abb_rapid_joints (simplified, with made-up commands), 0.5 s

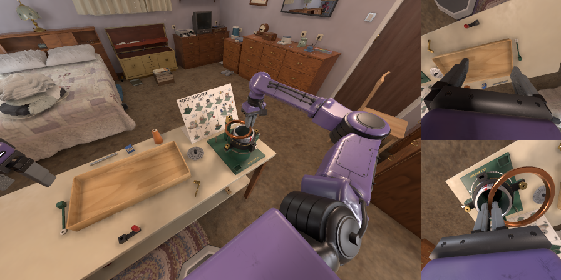R joints 131 79 51 91 -46 -112 59, 474 -495 1022, -1 0 -100, 22 98 0, 10. L joints 159 25 19 93 -5 -89 18, 509 268 1150, 0 0 -100, 45 89 0, 94. Torso joints 768. Base. Head -32 47. Camera 118 -43 1484, 58 -36 -73, -53 -85 0
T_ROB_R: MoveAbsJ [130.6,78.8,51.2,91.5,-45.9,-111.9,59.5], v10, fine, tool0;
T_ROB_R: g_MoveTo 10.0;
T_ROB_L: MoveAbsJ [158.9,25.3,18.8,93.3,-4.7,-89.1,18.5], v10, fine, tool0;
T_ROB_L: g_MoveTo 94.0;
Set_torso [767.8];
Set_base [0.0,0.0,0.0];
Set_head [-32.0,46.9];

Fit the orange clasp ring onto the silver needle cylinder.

T_ROB_R: MoveAbsJ [121.8,74.3,54.4,75.7,-47.5,-106.3,31.6], v150, fine, tool0;
T_ROB_R: g_MoveTo 0.1;
T_ROB_L: MoveAbsJ [159.0,25.4,18.8,93.5,-4.7,-89.1,18.5], v10, fine, tool0;
Set_base [0.1,0.0,0.0];
